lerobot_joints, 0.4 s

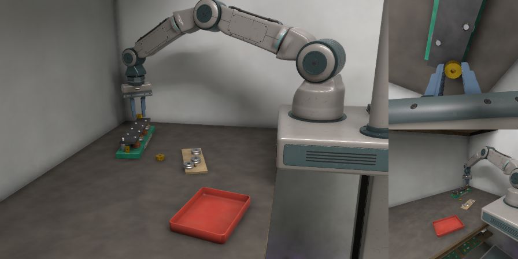R joints 21 65 9 56 -10 60 -133, 709 -204 875, -1 -1 -100, 86 51 -1, 26. Torso joints 561. Base. Camera 169 1090 1252, 23 -92 -31, -97 -23 -3
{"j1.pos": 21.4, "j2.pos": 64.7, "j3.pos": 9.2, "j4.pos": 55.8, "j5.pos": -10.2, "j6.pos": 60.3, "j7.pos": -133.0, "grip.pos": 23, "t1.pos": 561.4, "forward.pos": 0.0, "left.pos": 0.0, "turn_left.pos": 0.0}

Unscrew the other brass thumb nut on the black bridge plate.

{"j1.pos": 23.4, "j2.pos": 64.6, "j3.pos": 13.7, "j4.pos": 56.1, "j5.pos": -14.9, "j6.pos": 60.6, "j7.pos": -161.3, "grip.pos": 0, "t1.pos": 561.4, "forward.pos": 0.0, "left.pos": 0.0, "turn_left.pos": 0.0}
